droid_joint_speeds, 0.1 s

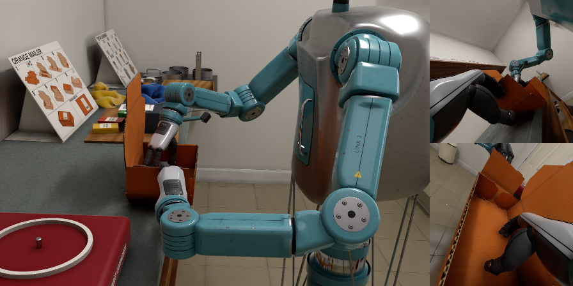R joints 44 18 -45 96 47 -72 -14, 497 -27 817, 1 1 -100, 48 88 1, 69, tips 16 4 124, 21 87 126, 4 88 125. L joints 17 40 -11 84 134 -71 -94, 455 211 878, 22 -79 -57, -15 55 -82, 41, tips 16 -18 125, 21 -73 125, 4 -74 125. Torso joints 273. Base. Camera 361 1126 1317, 0 -94 -33, -100 -1 4

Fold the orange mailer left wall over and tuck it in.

[-0.01, 0.00, 0.00, 0.01, 0.00, 0.00, 0.00, 0.29, 0.000, 0.000, 0.000, 0.000, 0.000, 0.000, 0.000, 0.000, 0.000, 0.18, -0.15, -0.17, 0.16, -0.16, 0.16, 0.20, 0.63, 0.000, -0.067, -0.010, 0.000, 0.056, -0.005, 0.000, 0.028, -0.005, 0.001, 0.000, 0.000, 0.00]
